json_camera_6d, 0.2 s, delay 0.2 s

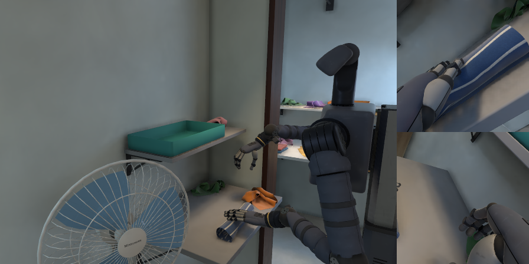R 234 175 1432, -17 97 17, -96 -13 -23, 51, tips 14 14 124, 21 80 125, 4 80 125, -12 81 122, -28 83 109. L 198 422 1223, -38 82 43, 75 55 -38, 29, tips 55 -104 75, 27 -143 97, 4 -153 102, -18 -145 97, -40 -123 85. Base. Camera 1419, 0 -98 -21
{"right": {"position": [0.234, 0.175, 1.432], "rotation": [0.206, 0.201, -0.958, -0.963, -0.130, -0.234], "gripper": 0.051, "thumb": [0.014, 0.014, 0.124], "index": [0.021, 0.080, 0.125], "middle": [0.004, 0.080, 0.125], "ring": [-0.012, 0.081, 0.122], "little": [-0.028, 0.083, 0.109]}, "left": {"position": [0.198, 0.422, 1.223], "rotation": [0.547, -0.180, 0.818, 0.746, 0.550, -0.377], "gripper": 0.029, "thumb": [0.055, -0.104, 0.075], "index": [0.027, -0.143, 0.097], "middle": [0.004, -0.153, 0.102], "ring": [-0.018, -0.145, 0.097], "little": [-0.040, -0.123, 0.085]}, "base": [0.000, 0.000, 0.000]}

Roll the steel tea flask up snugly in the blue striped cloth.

{"right": {"position": [0.234, 0.175, 1.432], "rotation": [0.206, 0.201, -0.958, -0.963, -0.130, -0.234], "gripper": 0.052, "thumb": [0.015, 0.014, 0.124], "index": [0.021, 0.080, 0.125], "middle": [0.004, 0.080, 0.125], "ring": [-0.012, 0.081, 0.122], "little": [-0.028, 0.083, 0.109]}, "left": {"position": [0.209, 0.426, 1.216], "rotation": [0.545, -0.177, 0.819, 0.748, 0.545, -0.380], "gripper": 0.030, "thumb": [0.054, -0.104, 0.076], "index": [0.027, -0.143, 0.097], "middle": [0.004, -0.153, 0.101], "ring": [-0.018, -0.145, 0.097], "little": [-0.040, -0.123, 0.085]}, "base": [0.000, 0.000, 0.000]}
